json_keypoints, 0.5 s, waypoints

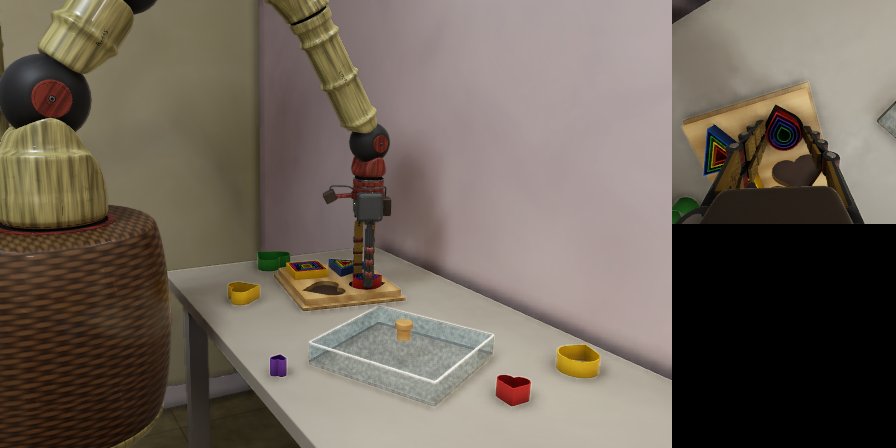R 636 12 48, 0 0 -100, -44 -90 0, 59. Base. Camera -90 -1054 446, 51 83 -22, 86 -52 2
{"arm": {"points": [635.9, 12.1, 167.7, 653.6, 47.7, 47.9, 618.7, -23.0, 47.6]}, "base": [0.0, 0.0, 0.000]}

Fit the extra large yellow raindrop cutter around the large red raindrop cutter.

{"arm": {"points": [636.2, 11.2, 178.2, 658.1, 55.1, 58.4, 614.9, -32.2, 58.1]}, "base": [-0.1, -0.2, 0.000]}
